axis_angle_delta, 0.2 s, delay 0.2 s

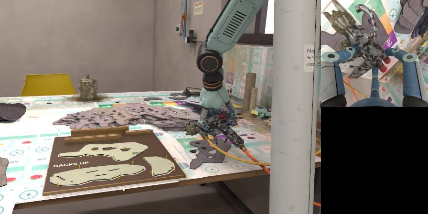R 462 106 111, 36 -28 -89, 40 -81 42, 65, tips 0 -49 146, 30 20 146, -31 20 146. Base. Camera -395 427 394, 96 -14 -26, -14 -99 2

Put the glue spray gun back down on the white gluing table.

position: -1.3 -5.9 -0.9; rotation: 0.72 0.58 -0.38 12.0; gripper: 5.0; thumb: 0.1 1.0 -0.1; index: -1.4 -0.8 -0.4; middle: 1.6 -0.6 -0.5
base: 0.0 0.0 0.0
